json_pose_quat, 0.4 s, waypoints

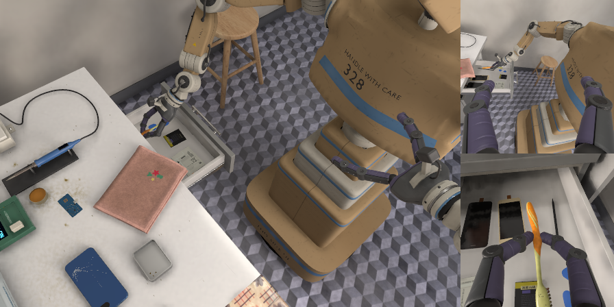R 503 -494 90, 73 -11 -67, -17 -99 -2, 6, tips 0 -13 145, 0 10 146. L 318 99 569, -26 -92 -31, -94 16 30, 126, tips 0 75 146, 0 -74 147. Camera 777 186 1097, -38 -37 -85, -76 65 6
{"right": {"position": [0.503, -0.494, 0.090], "rotation": [0.024, 0.911, -0.083, 0.403], "gripper": 0.006, "thumb": [0.000, -0.013, 0.145], "index": [0.000, 0.010, 0.146]}, "left": {"position": [0.318, 0.099, 0.569], "rotation": [0.519, 0.585, -0.559, 0.276], "gripper": 0.126, "thumb": [0.000, 0.075, 0.146], "index": [0.000, -0.074, 0.147]}}

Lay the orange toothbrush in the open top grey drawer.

{"right": {"position": [0.519, -0.496, 0.044], "rotation": [0.024, 0.912, -0.059, 0.405], "gripper": 0.000, "thumb": [0.000, -0.001, 0.140], "index": [0.000, -0.007, 0.138]}, "left": {"rotation": [0.519, 0.584, -0.559, 0.276]}}
